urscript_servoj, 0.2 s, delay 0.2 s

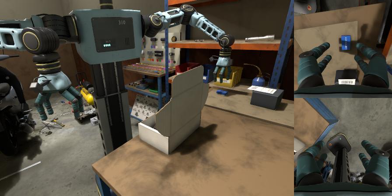R joints 110 87 -118 137 -95 84 -10, 329 -294 1031, 0 1 -100, -50 -86 0, 87, tips 19 -52 131, 19 52 132, -19 51 131, -19 -51 131. L joints 31 108 -65 95 -75 57 84, 297 589 961, 0 0 -100, -13 99 0, 62, tips 18 39 131, 19 -39 131, -19 -39 131, -19 39 131. Torso joints 796. Base. Camera 867 -290 1257, -79 47 -39, 53 85 -6
servoj([1.9193, 1.5205, -2.0512, 2.3913, -1.6531, 1.4631, -0.1734]) # right
rq_move(56) # right
set_thumb([0.019, -0.052, 0.131]) # right
set_index([0.019, 0.052, 0.132]) # right
set_middle([-0.019, 0.051, 0.131]) # right
set_ring([-0.019, -0.051, 0.131]) # right
servoj([0.5428, 1.8830, -1.1332, 1.6656, -1.3104, 0.9984, 1.4738]) # left
rq_move(114) # left
set_thumb([0.018, 0.039, 0.131]) # left
set_index([0.019, -0.039, 0.131]) # left
set_middle([-0.019, -0.039, 0.131]) # left
set_ring([-0.019, 0.039, 0.131]) # left
set_torso([0.796])
set_base([0.000, 0.000, 0.0000])

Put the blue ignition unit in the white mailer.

rq_move(57) # right
set_thumb([0.019, -0.051, 0.131]) # right
set_ring([-0.019, -0.052, 0.131]) # right
servoj([0.4966, 1.7862, -1.1716, 1.5766, -1.3341, 0.9179, 1.5267]) # left
